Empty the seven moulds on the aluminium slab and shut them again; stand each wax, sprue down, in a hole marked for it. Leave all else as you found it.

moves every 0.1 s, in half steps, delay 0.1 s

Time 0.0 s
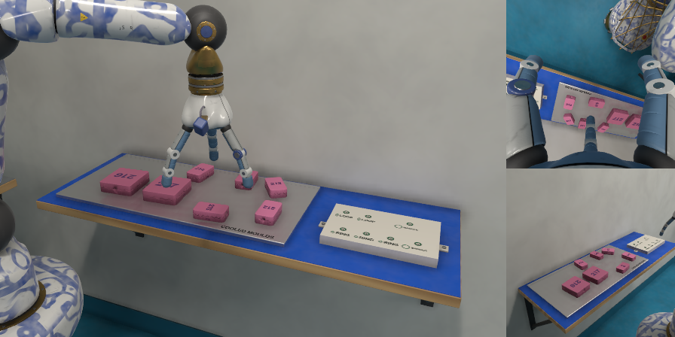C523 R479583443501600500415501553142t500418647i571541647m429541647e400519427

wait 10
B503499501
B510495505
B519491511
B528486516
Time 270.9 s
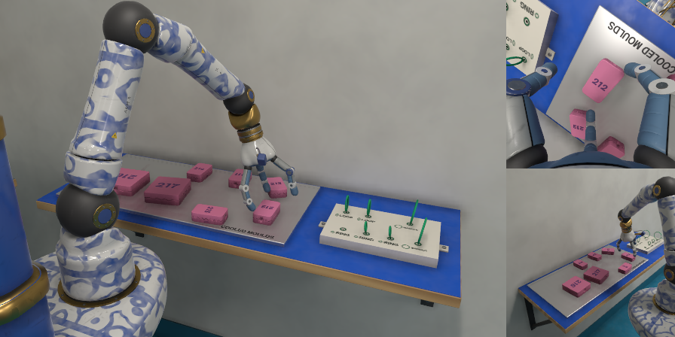C523 R512627507531594488413534535108t500438647i554531647m446531647e444524467

R504470533516546498500t500498500i501501500
R505474539523562498500
R504482537525574499500
R504490537526578501500i501500500m499500500
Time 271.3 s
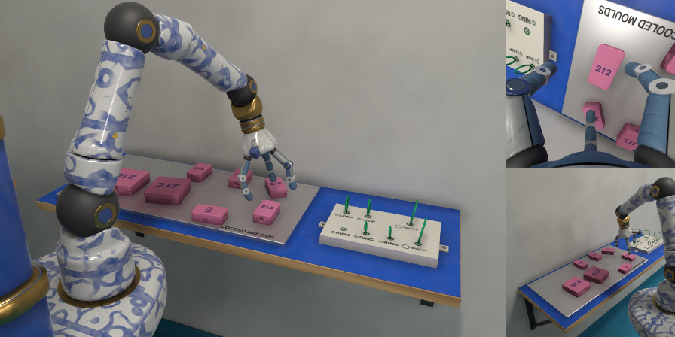C523 R512622513529595489428529562111t500436647i555532647m445532647e445524469

R504492537526578501500
R503494535523578499500
R502496533522580500500
R502496533520580503500
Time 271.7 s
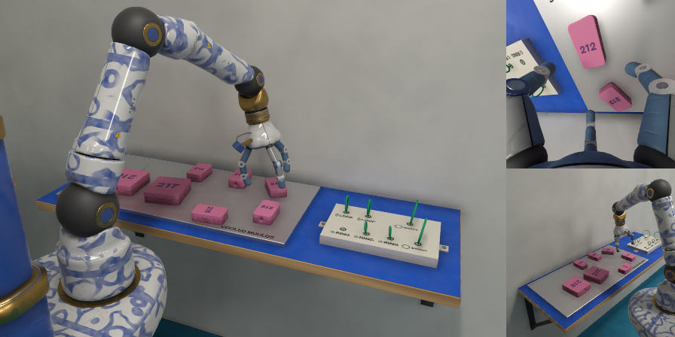C523 R513620521523597492476514596111t500436647i555532647m445532647e446527474

R503498535520580503500
R503500535519580503500
R503498535519580503500
R504500533517580504500
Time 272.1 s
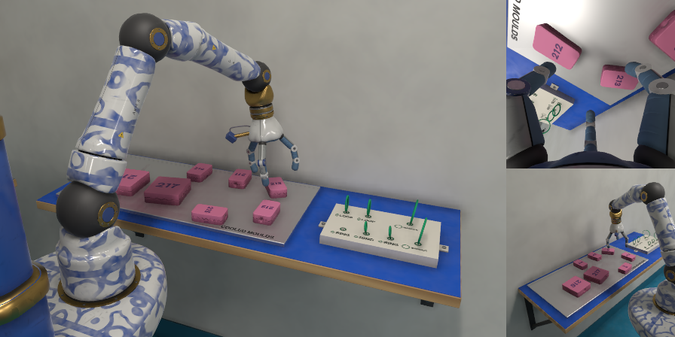C523 R513620529516599495536499593112t500436647i555532647m445532647e448530480

R502502533515582505500
R503504535513582506500
R504506537511580506500
R503516540511572506500
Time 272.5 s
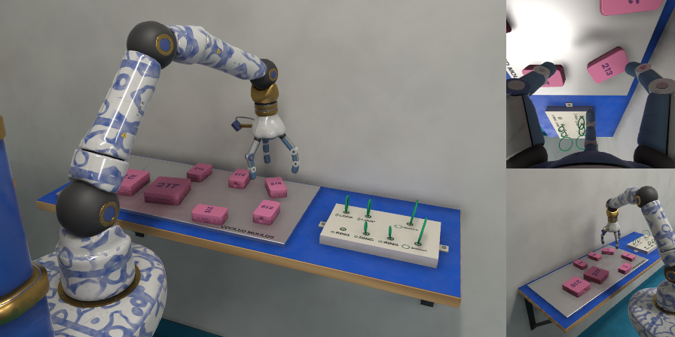C523 R513620536509600498583493555112t500436647i555532647m445532647e450535486

R504524537509558505500
R502518523505534502500
hold
hold
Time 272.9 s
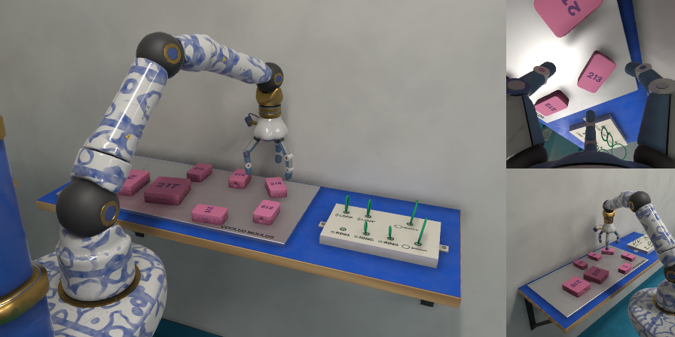C523 R514624544505600501599495515112t500436647i555532647m445532647e452540492

hold
R500524500
R501548497
R501552497
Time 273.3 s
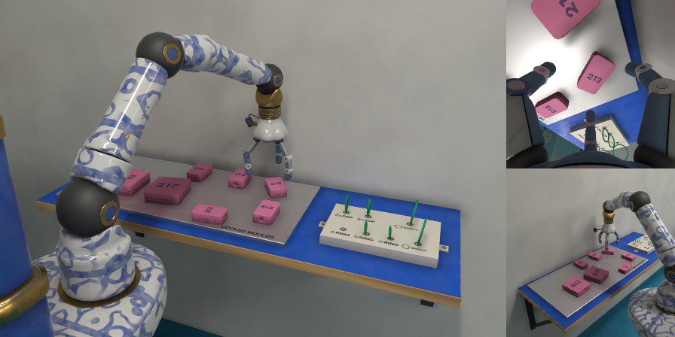C523 R514626544505600501599495515112t500436647i555532647m445532647e452540492

R499542498
R499528498
R500516500
R500508500
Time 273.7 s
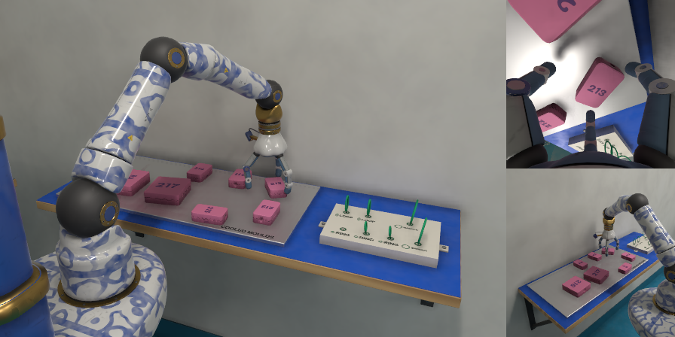C523 R514635543505600501599495515112t500436647i555532647m445532647e453543494

hold
hold
hold
Rt500506500i495497500m505498500
Rt500512500i490495500m510495500
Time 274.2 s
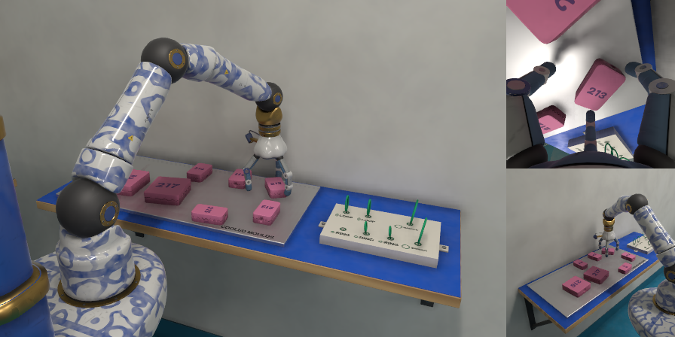C523 R514636543505600501599495515111t500436647i555532647m445532647e454543495

Ri490494500m510494500
Rt500508500i490494500m510494500
Ri501501500m499500500
Rt500503500i502502500m499501500
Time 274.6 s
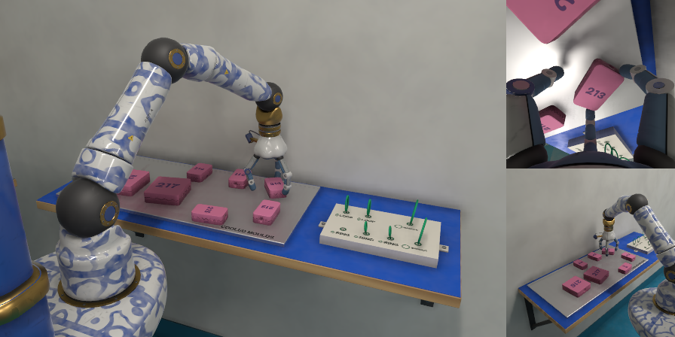C523 R514636543505600501599495515092t500448647i548527647m452527647e454543495

Rt500505500
Rt500507499
Rt500511493
Rt500511490
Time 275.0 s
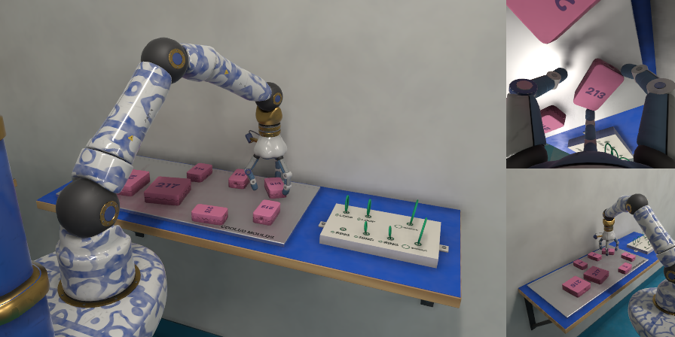C523 R514636543505600501599495515090t500455646i550529647m451527647e454543495

Rt500506500i490494500m511495500
Rt500510502i477487497m523487497
Rt500516500i466481493m534481492
Rt500518495i464482491m535482490
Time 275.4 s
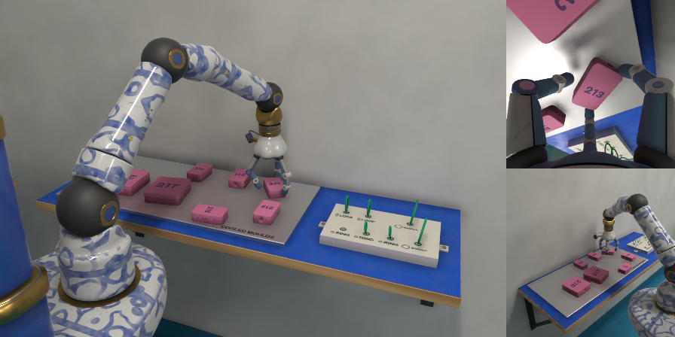C523 R514636543505600501599495515076t500467643i548523646m453522647e454543495

Rt500511496m535487491
hold
R501500497
R503498492i465488491m535490491
R507498491499500496500
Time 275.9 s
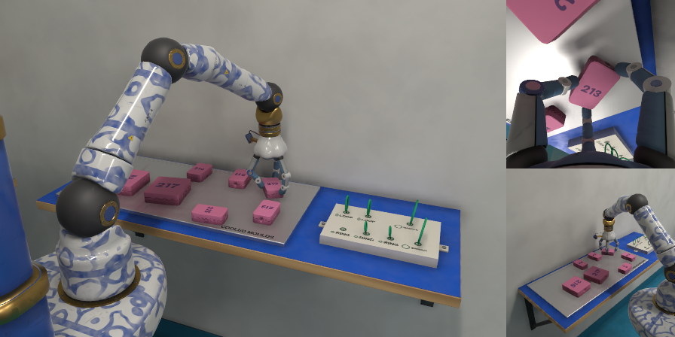C523 R514636543505600501599495515069t500472642i548519646m454518646e454543494

R509500496500500489500
R507502502502500484500
R507504502502500484500i464490491m535490491
R509504501503500486500
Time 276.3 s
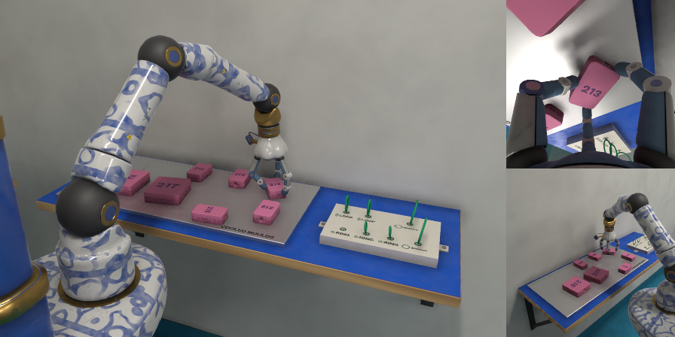C523 R516636542512599502598488515069t500473642i548519646m454518646e451542494

R509506501503500486500t500508498
R509506501500500485500
R509504501500500485500
R504500500502500488500
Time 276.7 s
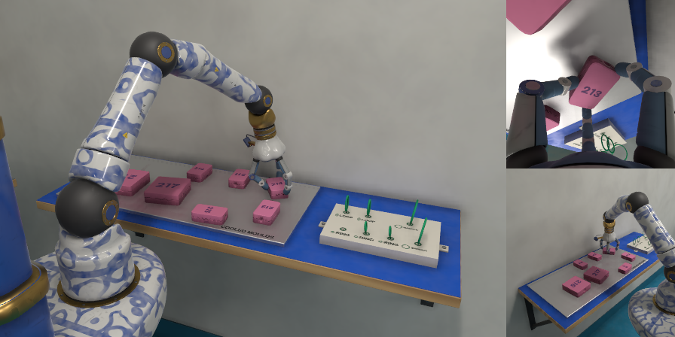C523 R517636543520598504597479515069t500473641i547519646m454518646e448540494

R500494500502500493500
R497494499
Rm536491491
hold
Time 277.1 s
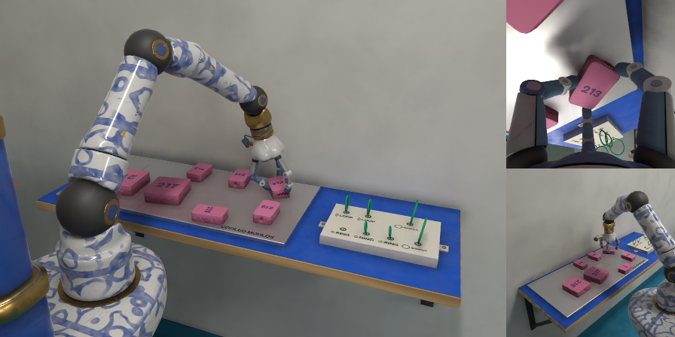C523 R517635543527596504595473515069t500473642i547519646m454518646e445539494

hold
Ri464490492
Rt500506498i467493493m532493493
Rt500500499i475497497m525498497
R500498500t500496501i480500498m519501498
Rt500493502i484502499m516503499
Rt500492502i487503499m513504499
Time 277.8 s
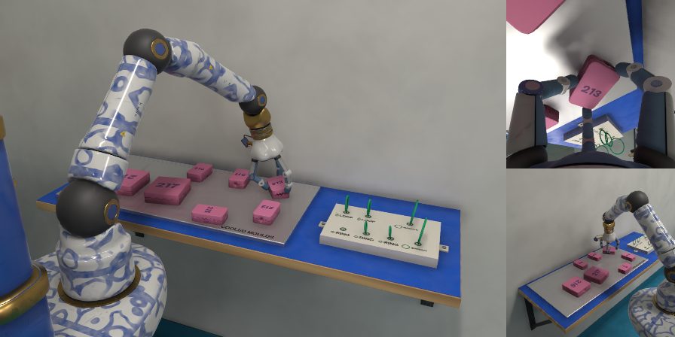C523 R517635543527596504595473515072t500470643i548520646m453519646e445539494

Ri491501500m510501500
Rt500496501i492501500m508500500
Rt500497501i493501500m507501500
Rt500497501i494501500m506501500
Ri494501500
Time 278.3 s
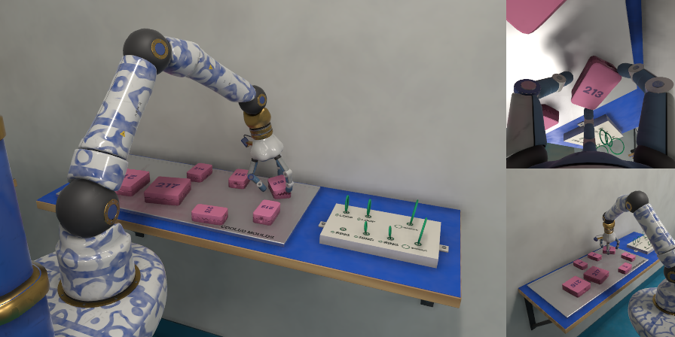C523 R517635543527596504595473515080t500462645i548524646m453523647e445538494

Rt500498500i495501500m505501500
R500494500498500507500
R498488501497500519500i495501500
R496480500495502532500
R493470498494502545500
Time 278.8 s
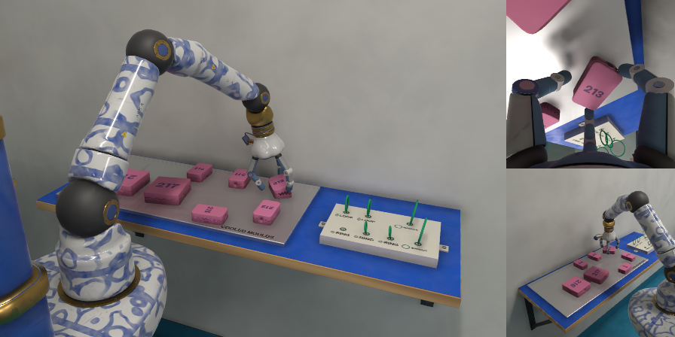C523 R517634543523597504596477515083t500460645i549525646m452524647e448539493

R488466498493500548500
R484472498493500543500
R479480495495500532500
R474486495498500518500
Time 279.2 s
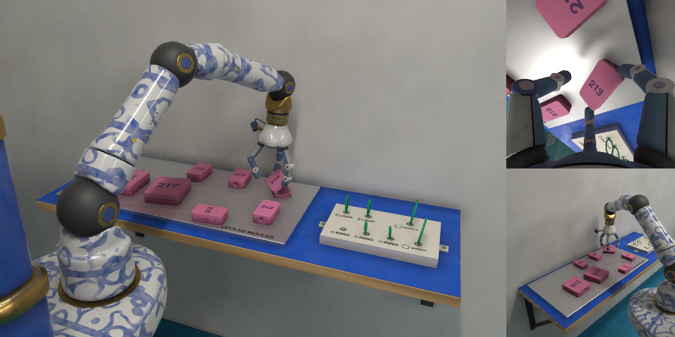C523 R514628542493600499599507515083t500459645i549526646m452525647e459546494

R481492497499500509500
R491496499
hold
hold
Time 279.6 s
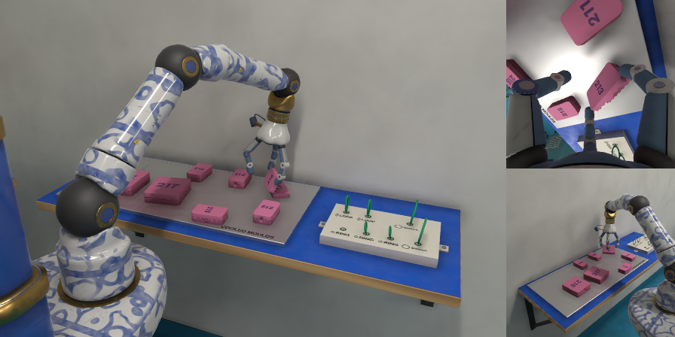C523 R509626541480598497597520515084t500459645i549526646m452525647e461546493

hold
R500500500
hold
R498500501
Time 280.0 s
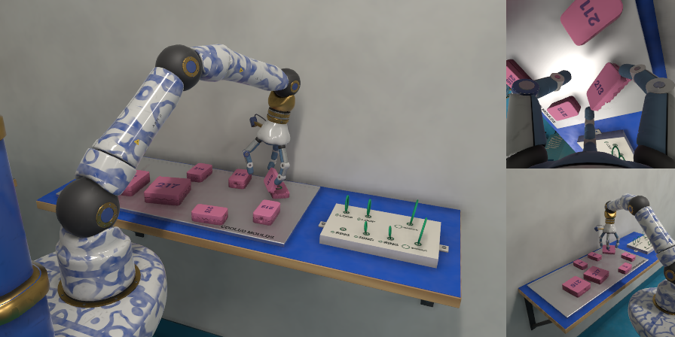C523 R509626541480598497597520515084t500459645i549526646m452525647e461546493

R484502498502500488500
R468508495504500473500
R459514495504500466500
R461522494503500469500
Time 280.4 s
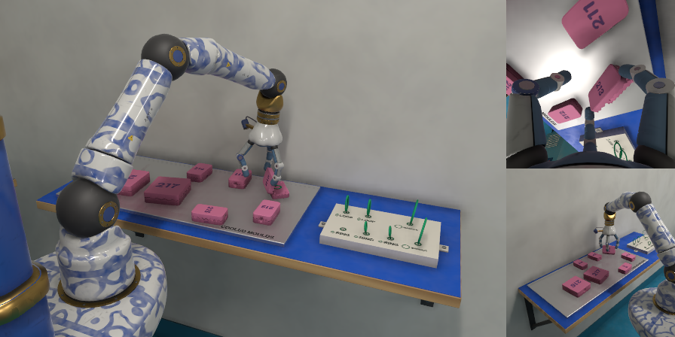C523 R505627541493600499599507515084t500459645i548526646m452525647e455541491

R470526495502500488500
R477526496498500512500
R491526499494500535500
R497524499493500548500
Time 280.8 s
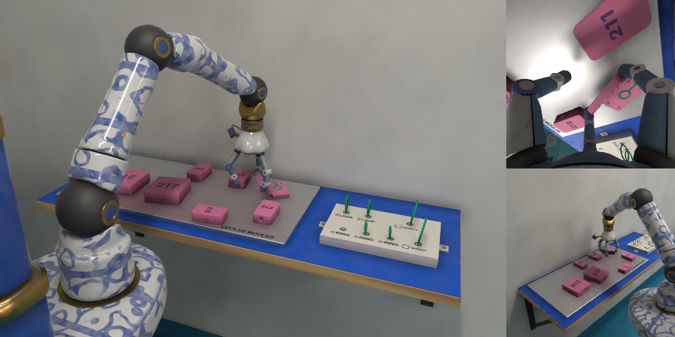C523 R499633540495600499599505515083t500459645i549525646m452524647e447536490

R502520499494500545500
R504514500496500534500
R504506499497500520500m505500500
R502502499
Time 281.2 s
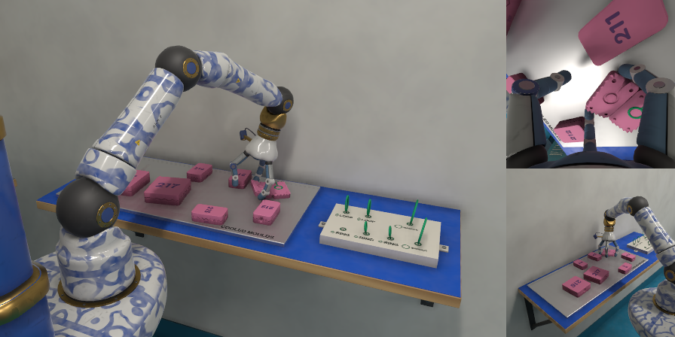C523 R499636540468595495594532514083t500459645i549526646m452525647e460547494

hold
hold
hold
R500498500t500498500i496500500
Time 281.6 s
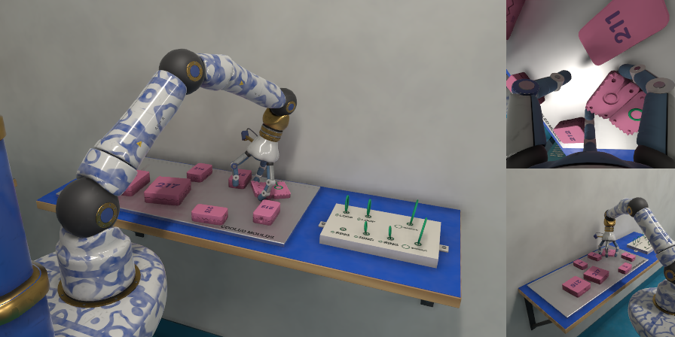C523 R499636540466594494593534514084t500459645i549526646m452525647e462549495

R500492500t500492501i499502500m501502500
R500470500t500483501i503504500m496505500
R500452500t500481501i505505500m494506500
R500462500i505504500m494505500
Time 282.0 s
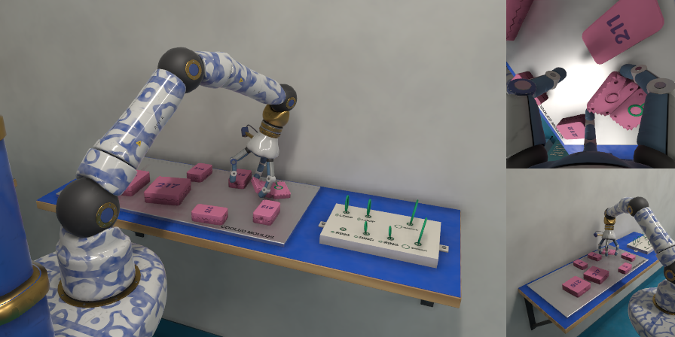C523 R499632540466594495593534514095t500448647i550528646m450528647e462548494

Rm497502500
hold
Rt500499500
hold
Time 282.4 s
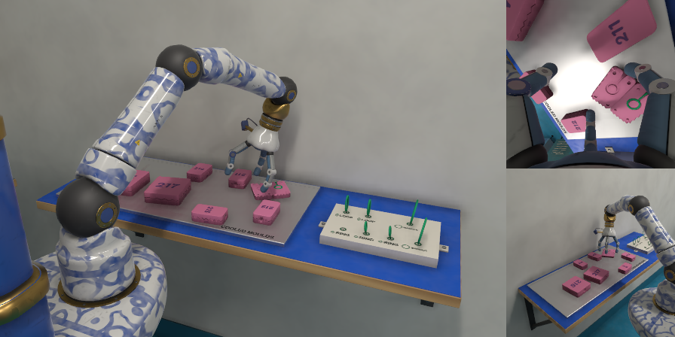C523 R499629540466594495593534514108t500438647i554531646m446531647e461546493

hold
hold
R514492503509476496500t500502500i499499500
R528484506519452493500t500507500i494496500m505497500
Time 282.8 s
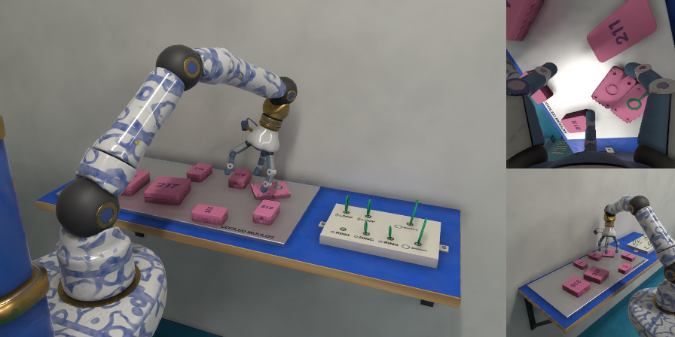C523 R499629540467594494593534516109t500438647i554531646m446531647e461547493

R533488507523436489500t500512500i489494500m510494500
R528498506523428487500i489494500m510494500
R526504507520426486500t500507500i489494500m510494500
R528506506518426486500i489494496m510494497
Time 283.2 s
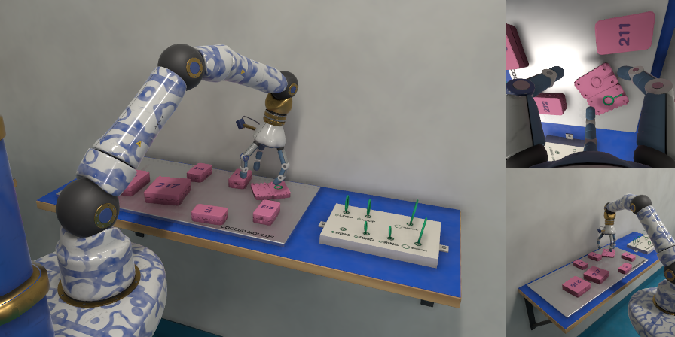C523 R506627541477597496575520564086t500449647i544525646m455526647e463546491

R528508506516426485500t500503500i490494493m510494494
R528510506514424486500t500506500i489494489m510494490
R526512507511424485500t500510494i490494490m511494489
R528518506509426486500t500512490i491494493m510494492
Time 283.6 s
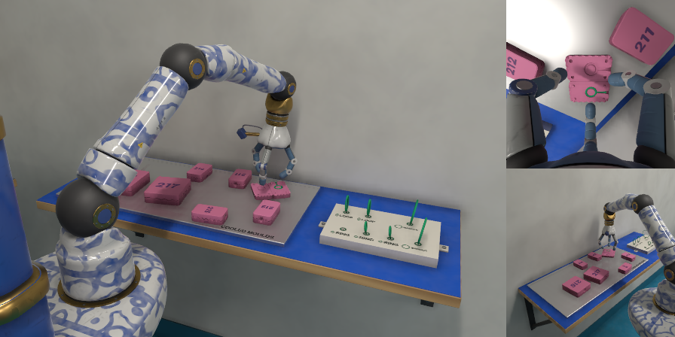C523 R513629543490599498529505595062t500454647i530518638m468518639e464545490

R527528504508434486500t500512487i492495496m509495495
R526536505504448488500t500511491i498499499m502499498
R516524502502470493500t500508495i497499499m504498499
Rt500506499i498499500
